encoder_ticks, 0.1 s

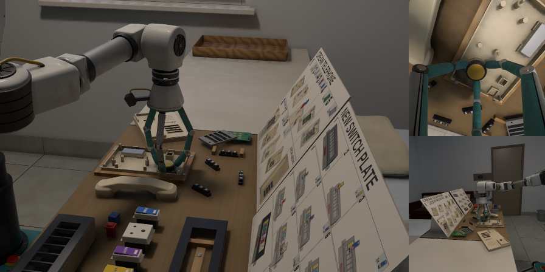R joints 82 37 -78 111 80 -97 -18, 580 -104 803, -1 0 -100, 0 100 0, 40, tips 0 -28 199, 21 13 200, -23 13 200. Torso joints 250. Camera 809 -1050 1295, -13 91 -40, 99 15 2
2987,2467,1161,3307,2959,943,1845,40,0,-28,199,21,13,200,-23,13,200,250

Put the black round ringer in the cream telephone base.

2987,2467,1161,3307,2959,943,1845,44,0,-30,199,23,14,200,-25,14,199,250
